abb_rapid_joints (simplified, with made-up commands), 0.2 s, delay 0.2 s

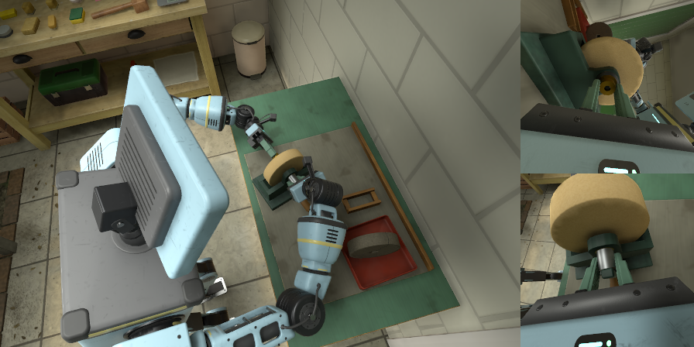R joints 88 2 -62 71 -94 74 -44, 508 141 975, -14 65 -75, 98 21 0, 27. L joints 55 66 -52 92 -11 58 -42, 481 262 979, 21 -98 0, -41 -8 91, 27. Torso joints 450. Base. Camera 289 -301 1922, 11 47 -87, 94 -33 -6
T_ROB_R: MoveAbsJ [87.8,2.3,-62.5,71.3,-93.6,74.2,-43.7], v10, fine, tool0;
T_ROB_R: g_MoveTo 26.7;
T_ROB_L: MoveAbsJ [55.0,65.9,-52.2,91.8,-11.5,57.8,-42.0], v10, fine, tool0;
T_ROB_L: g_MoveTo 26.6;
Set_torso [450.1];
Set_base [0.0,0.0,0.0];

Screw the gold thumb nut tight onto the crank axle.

T_ROB_R: MoveAbsJ [87.6,2.4,-62.3,71.4,-93.4,74.1,-43.8], v10, fine, tool0;
T_ROB_R: g_MoveTo 0.3;
T_ROB_L: MoveAbsJ [47.6,63.2,-41.0,92.3,-18.7,58.1,-87.1], v300, fine, tool0;
T_ROB_L: g_MoveTo 21.7;
Set_base [-0.1,0.2,0.0];
